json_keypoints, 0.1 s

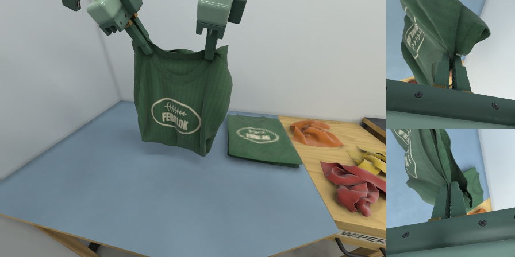R 580 53 1218, 53 14 -84, 85 -10 52, 4. L 592 213 1222, 50 -27 -83, 84 -9 53, 6. Base. Head 12 35. Camera 209 17 1264, 80 16 -58, 20 -98 0
{"right": {"points": [516.6, 36.7, 1318.3, 570.2, 54.1, 1211.7, 590.7, 51.7, 1224.4]}, "left": {"points": [532.3, 244.8, 1321.6, 602.8, 211.4, 1229.4, 580.9, 213.7, 1215.5]}, "base": [0.0, 0.0, 0.000], "head": [0.201, 0.618]}

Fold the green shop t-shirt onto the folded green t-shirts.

{"right": {"points": [551.1, 43.4, 1312.4, 608.1, 61.0, 1207.8, 624.8, 59.4, 1218.6]}, "left": {"points": [564.1, 252.8, 1315.4, 635.4, 221.5, 1223.2, 615.1, 223.1, 1210.2]}, "base": [-0.2, 0.1, 0.000], "head": [0.203, 0.620]}
